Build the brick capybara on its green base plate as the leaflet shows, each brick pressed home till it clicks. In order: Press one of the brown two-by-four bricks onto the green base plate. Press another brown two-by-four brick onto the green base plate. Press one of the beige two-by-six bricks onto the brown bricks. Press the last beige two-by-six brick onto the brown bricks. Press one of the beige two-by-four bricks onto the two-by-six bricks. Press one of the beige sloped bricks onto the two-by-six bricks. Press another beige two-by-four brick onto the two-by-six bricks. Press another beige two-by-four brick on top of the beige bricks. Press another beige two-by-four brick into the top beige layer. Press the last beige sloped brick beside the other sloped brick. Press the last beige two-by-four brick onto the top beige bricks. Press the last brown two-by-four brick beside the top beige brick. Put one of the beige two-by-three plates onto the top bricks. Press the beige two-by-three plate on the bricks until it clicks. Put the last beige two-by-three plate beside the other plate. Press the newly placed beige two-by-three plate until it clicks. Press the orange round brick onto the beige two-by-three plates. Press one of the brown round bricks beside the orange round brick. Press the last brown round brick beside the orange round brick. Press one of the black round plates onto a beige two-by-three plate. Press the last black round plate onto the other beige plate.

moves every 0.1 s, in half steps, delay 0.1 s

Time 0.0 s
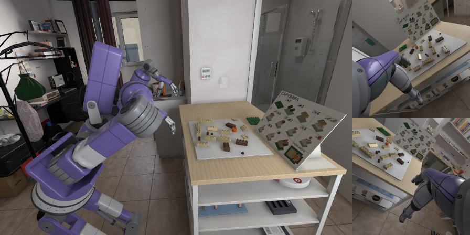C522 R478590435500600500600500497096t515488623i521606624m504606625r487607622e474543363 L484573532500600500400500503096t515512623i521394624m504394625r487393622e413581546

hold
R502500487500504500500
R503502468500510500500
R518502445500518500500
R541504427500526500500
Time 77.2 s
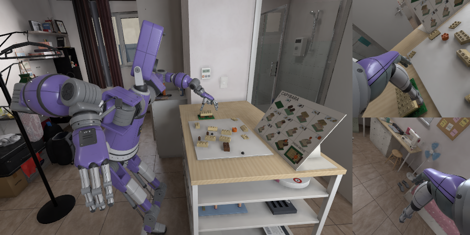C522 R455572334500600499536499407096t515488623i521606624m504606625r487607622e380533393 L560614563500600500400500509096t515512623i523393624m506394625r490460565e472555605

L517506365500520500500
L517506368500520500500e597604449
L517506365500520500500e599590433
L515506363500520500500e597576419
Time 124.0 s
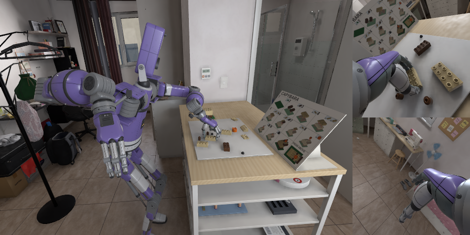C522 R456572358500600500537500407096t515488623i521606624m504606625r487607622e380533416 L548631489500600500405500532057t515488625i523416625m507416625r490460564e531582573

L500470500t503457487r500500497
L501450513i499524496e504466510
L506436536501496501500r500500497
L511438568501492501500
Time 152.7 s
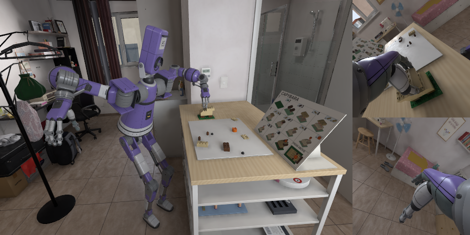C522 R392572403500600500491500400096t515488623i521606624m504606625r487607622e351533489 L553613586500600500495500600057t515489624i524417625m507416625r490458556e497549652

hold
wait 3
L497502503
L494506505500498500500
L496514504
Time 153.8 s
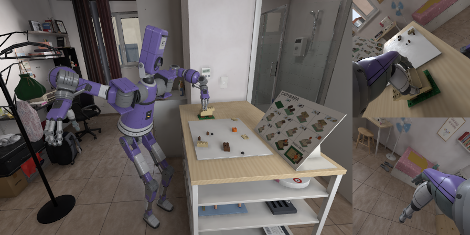C522 R392572403500600500491500400096t515488623i521606624m504606625r487607622e351533489 L553617586500600500495500600057t515489624i524417625m507416625r490458556e497549652

L501506501
L500508500t506456487r500499500
L500512500
L500516500
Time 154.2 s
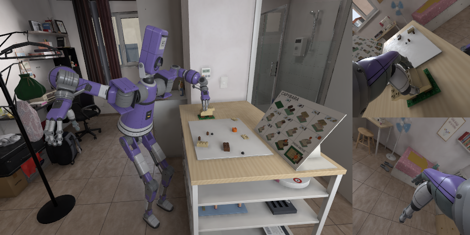C522 R392572403500600500491500400096t515488623i521606624m504606625r487607622e351533489 L554618586500600500495500600057t515489624i524417625m507417625r490457556e498550652

L500520500
Lt503455487
L500518503
hold
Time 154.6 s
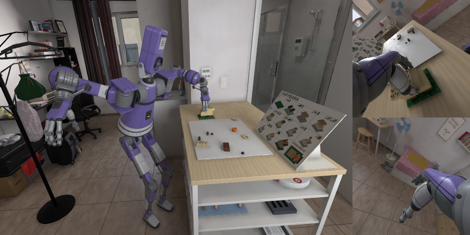C522 R392572403500600500491500400096t515488623i521606624m504606625r487607622e351533489 L554619586500600500495500600057t515489624i524417625m507417625r490457556e499550652

hold
L501522501
L501528501
L501530501
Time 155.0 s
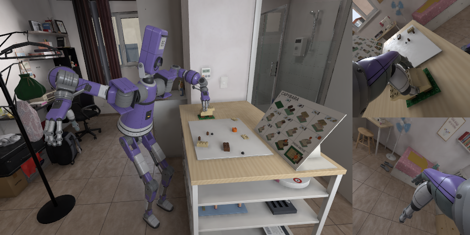C522 R392572403500600500491500400096t515488623i521606624m504606625r487607622e351533489 L553620586501600500494500600057t515489624i524417625m507417624r490457556e499550652

L501532501
L500532503
hold
L501518501
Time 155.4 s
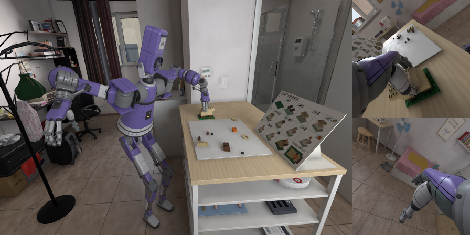C522 R392573403500600500491500400096t515488623i521606624m504606625r487607622e351533489 L553621586501600500494500600056t514490624i524418625m507418624r490457556e499550651

L500510503
L500508503
hold
hold
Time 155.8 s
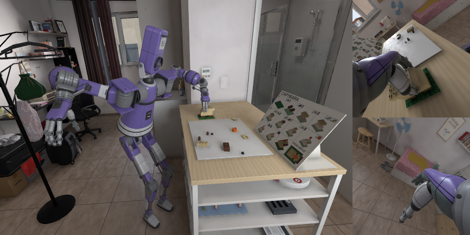C522 R392572403500600500491500400096t515488623i521606624m504606625r487607622e351533489 L553621586500600500495500600057t514490624i524418625m507417624r490457556e499550652

L501504501t503465492i498516498m499516497
L501500501t501488499i499506500m500506499
Lt500501500i500499500m500499500
Lt500501500
L499500501t500501500i500498500m500499500
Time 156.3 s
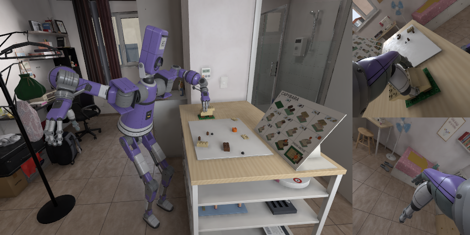C522 R392572403500600500491500400096t515488623i521606624m504606625r487607622e351533489 L554621586500600500495500600061t515492624i524416625m507416624r490457556e499550652

L500494500t500501500i500498500m500498500
L500478500t500505499i500495500m500495500r500501501
L500458497t501511499i500490500m500489500r500502505
L495442477500492500500t501508500i500492500m500491501r500503507
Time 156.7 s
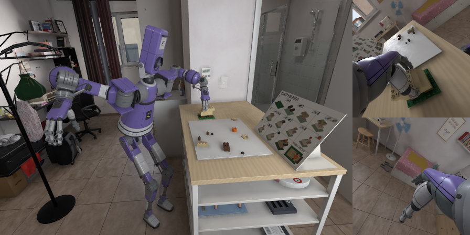C522 R392572403500600499491499400096t515488623i521606624m504606625r487607622e351533489 L554617586500600500495500600068t514495624i524412625m507412624r490457557e498550652

L492438447500484500500t500503501i500496500m499496501r500502506e501490499
L498466415500472500500m499501500r500501505
L511496389500464500500
L527512377499462501500t500499500m500501500
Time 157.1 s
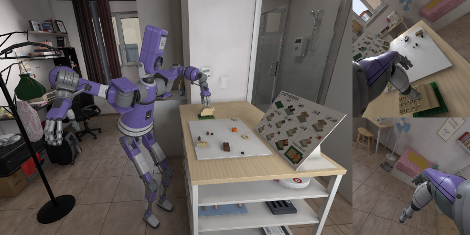C522 R392572403500600499491499400096t515488623i521606624m504606625r487607622e351532489 L553608573500600501479499598079t515501624i524406625m506406625r490460565e500547651

L539512374499462501500r500500501
L535512373499464499500
L524510369499466499500
L505510367499468499500
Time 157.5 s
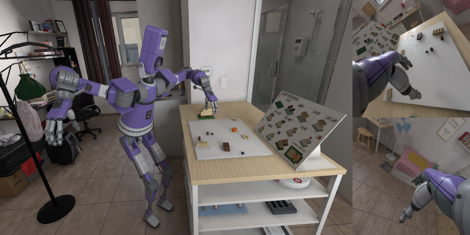C522 R392572403500600499491499400096t515488623i521606624m504606625r487607622e351532489 L560610546499600501454499589079t515500624i524406625m506407625r490460566e525554641

L488510369497468497500e604616374
L468510369499468496500e591602348
L451510374500468497500e573582332
L432512388501464499500e549566326
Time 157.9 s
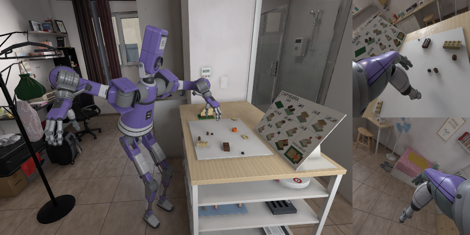C522 R392572403500600499491499400096t515488623i521606624m504606625r487607622e351532489 L555612518499600500434500575079t515500624i524406625m506407625r490460566e548579614

L418514396501460499500e528556316
L420514399501458499500e513526317
L435516397501456499500e504486325
L456514396501460499500e496454348
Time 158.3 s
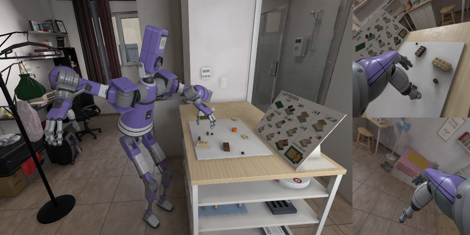C522 R392572403500600500491499400096t515488623i521606624m504606625r487607622e351532489 L539615495499600500415499552079t515500624i524406625m506407625r490460566e554590576

L473512400500466500500e485448375
L485516419499474499500e481456406
L488524437499480499500e482464430
L494528462500488500500e487478460
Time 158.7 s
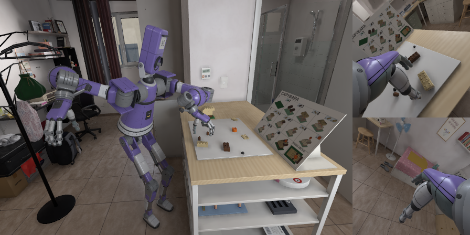C522 R392572403500600500491500400096t515488623i521606624m504606625r487607622e351532489 L534619476500600500405500530079t515500624i524406625m506407625r490460566e552580548

L498522483e494490484
L499514496e500500500
L500506500e501502501
L500502500
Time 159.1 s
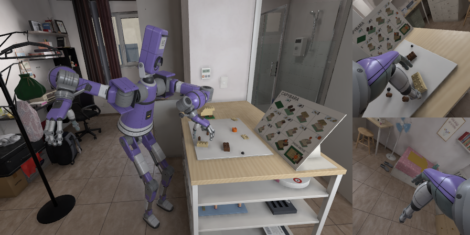C522 R392572403500600500491500400096t515488623i521606624m504606625r487607622e351532489 L533623472500600500404500527079t515500624i524406625m506407625r490460566e550577543

hold
hold
hold
L500514500e500494500
L500528500e501490499
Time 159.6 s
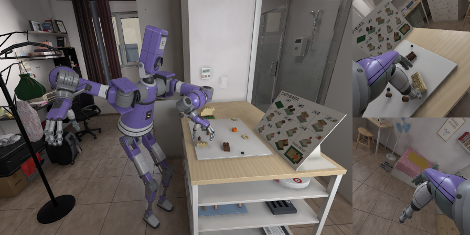C522 R392572403500600500491500400096t515488623i521606624m504606625r487607622e351533489 L533623472500600500404500527079t515500624i524406625m506407625r490460566e550577543

L500532500e500498500
L499530501500498500500e499508501
L499524501
L499518501
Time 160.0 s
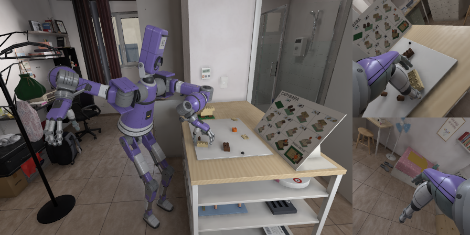C522 R392572403500600500491500400096t515488623i521606624m504606625r487607622e351532489 L533630472500600500404500526079t515500624i524406625m506407625r490460566e550577542

L500508500
L500502500
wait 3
Lt500495500i500506500m500505500
hold
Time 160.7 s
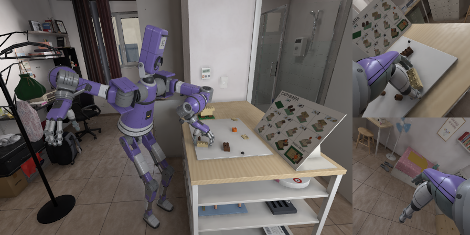C522 R392572403500600500491500400096t515488623i521606624m504606625r487607622e351532489 L533631473500600500404500526079t515500624i524406625m506407625r490460566e549578543

Lt500495500i500506500m500505500
Lt500496500i500506500m500505500
Lt500496500i500506500m500505500
Lt500496500i500506500m500505500
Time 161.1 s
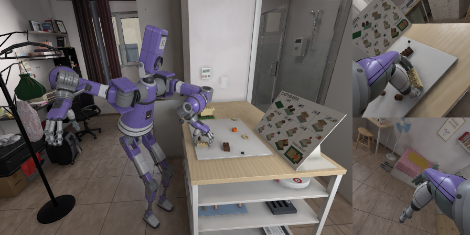C522 R392572403500600500491500400096t515488623i521606624m504606625r487607622e351532489 L533631473500600500404500526066t515495624i524414625m506413625r490460566e549578543

Lt500496500i500505500m500505500
Lt500501500i499500500m500505500
Lt501491500i499504500m500503499
Lt502473497i499512499m500510498r500500498
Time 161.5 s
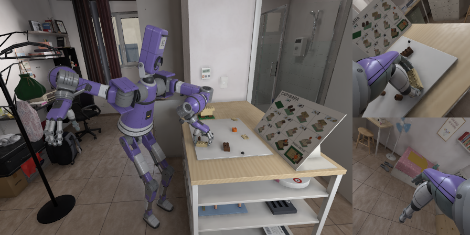C522 R392572403500600500491500400096t515488623i521606624m504606625r487607622e351532489 L533631473500600500404500526061t515494624i524418625m506418625r490460566e549578543

Lt503458491i499520497m500517495r500500497
Lt503456489i498522496m499520495
L500488500t503456488i498524495m499522494r500500497
L500468500r500500497
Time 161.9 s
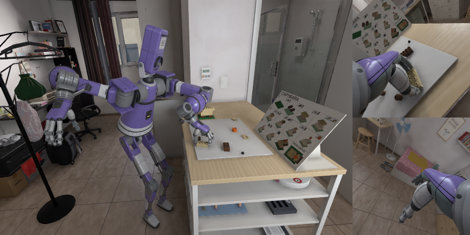C522 R392572403500600500491500400096t515488623i521606624m504606625r487607622e351532489 L533631473500600500404500526057t515490624i524418625m506418625r490460563e549578543

L505446514500504500500e514466515
L510434540500512500500r500500497e528438542
L521438573500524500500e539436586
L530456606500534500500t504456488r500499497e541458636
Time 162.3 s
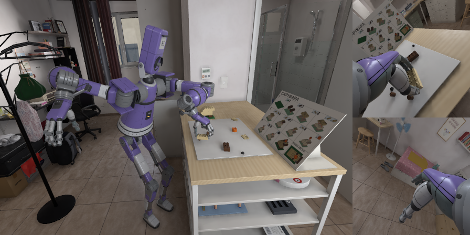C522 R392572403500600500492500400096t515488623i521606624m504606625r487607622e351533489 L534619478501600500405501533057t515490624i524418625m506418625r490460559e552571546

L542472619501540501500e530478668
L555476615501542501500e511494686
L568476609501542501500r500499499e487496692
L574478603501540501500e462492680
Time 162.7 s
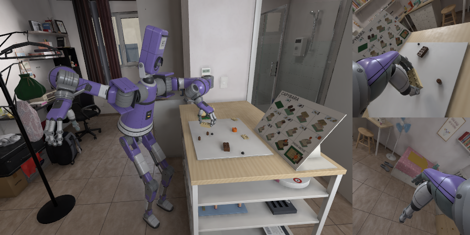C522 R392572403500600500492500400096t515488623i521606624m504606625r487607622e351533489 L545613502500600500419500559057t515490625i524418625m506418625r490459557e559565580

L572476608500538500500
L558480615500536500500r499499499
L540480626500534500500
L520480628500532500500
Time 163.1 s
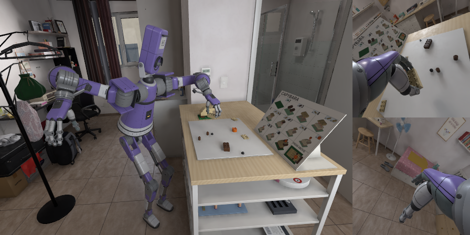C522 R392572403500600500492500400096t515488623i521606624m504606625r487607622e351532489 L559608526500600500439500579057t515490625i524418625m506418625r490458556e547563618

L503480633500536500500
L484482630501536501500e382506593
L486484630501538501500e385512573
L506486628501540501500e412516546
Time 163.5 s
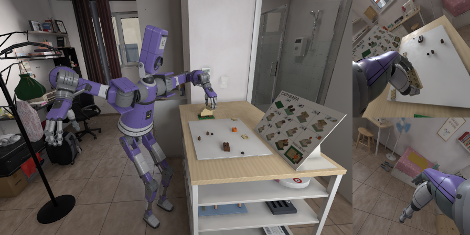C522 R392572403500600500492500400096t515488623i521606624m504606625r487607622e351532489 L558604554500600499461501592057t515490625i524418625m506418625r489457556e523563643

L525488624501540501500
L531494613501538501500
L526512590504530502500
L517534566504522502500
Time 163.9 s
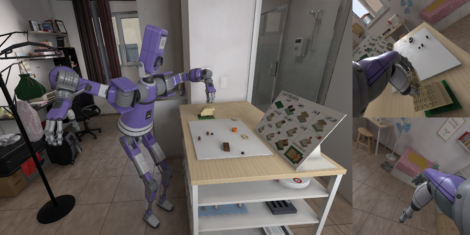C522 R392572403500600500491500400096t515488623i521606624m504606625r487607622e351532489 L563602580501600498488502599057t515490625i524418625m506418625r489457556e508566650

L509544536504512502500
L505538514
L501524504501502501500
hold
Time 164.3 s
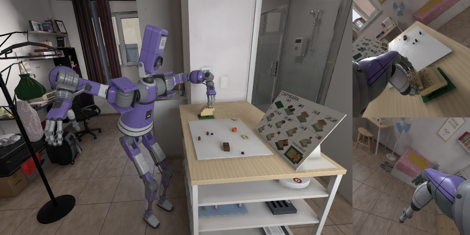C522 R392572403500600500491500400096t515488623i521606624m504606625r487607622e351532489 L565609586500600500495500600057t515490625i524418625m506418625r489457556e506566651

L499502499
hold
hold
hold
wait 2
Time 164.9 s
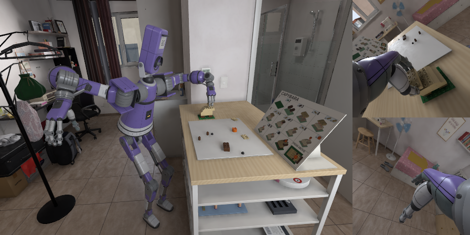C522 R392572403500600500491500400096t515488623i521606624m504606625r487607622e351532489 L565610586500600500496500600057t515490625i524418625m506418625r489457556e506566651

L503502500
L504502502
L501504501
L500504500
L500504500
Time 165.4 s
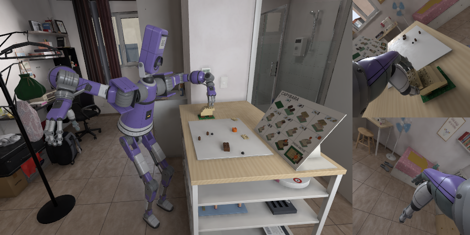C522 R392572403500600500491500400096t515488623i521606624m504606625r487607622e351532489 L565611586500600500496500600057t515490625i524418625m506418625r489457556e507566651

L500506500
L500510500
L500512500
L500516500
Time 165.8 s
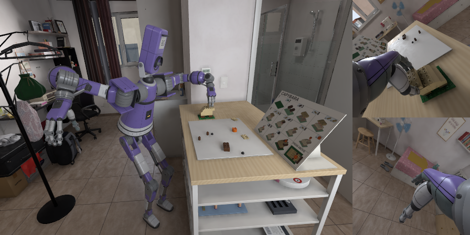C522 R392572403500600500491500400096t515488623i521606624m504606625r487607622e351532489 L565612586500600500496500600057t515490624i524419625m506418625r489457556e507566651

L501520501500500500500
hold
L500518503
Le496508501
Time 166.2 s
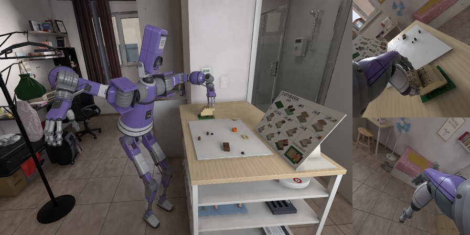C522 R392573403500600500491500400096t515488623i521606624m504606625r487607622e351532489 L565612586500600500496500600057t515491624i524419625m506419625r489457556e507566651

hold
hold
L501520501
L501526501
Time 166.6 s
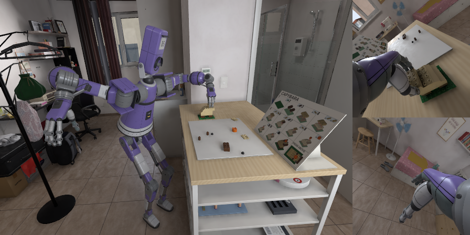C522 R392572403500600500492500400096t515488623i521606624m504606625r487607622e351533489 L565613586500600500496500600057t515491624i524419625m506419625r489457556e506567651

L500528503
L500532503
hold
hold
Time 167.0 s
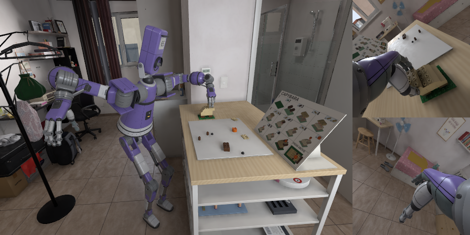C522 R392573403500600500491500400096t515488623i521606624m504606625r487607622e351533489 L565613586501600499496501600057t515492624i524420625m506420624r489457556e507566651

L501522504
L501516504
L501516504501500501500
hold
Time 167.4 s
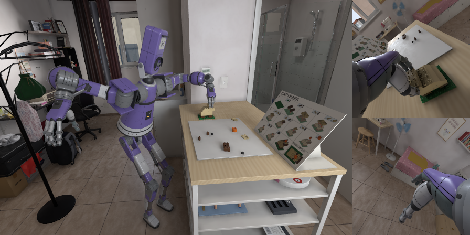C522 R392573403500600500492500400096t515488623i521606624m504606625r487607622e351533489 L565613586500600499496501600057t515492624i524420624m506420624r489457556e507566651

hold
L501510504t502476497i499511499m500510498
L500502503t501500500i500501500m500501500
L500502503t500501500i500499500m500499500
L500502503t500502500i500499500m500499500
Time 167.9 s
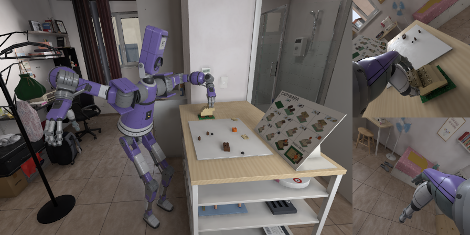C522 R392572403500600500491500400096t515488623i521606624m504606625r487607622e351533489 L565613586500600500496500600060t515494624i524419625m506419624r489457556e506566651

L500500503t500501500i500498500m500498500
L500496500t500502500i500498500m500498500
L500486500t500506499i500492500m500491500r500501504
L500474500t500507500i500489501m500489501r501502506
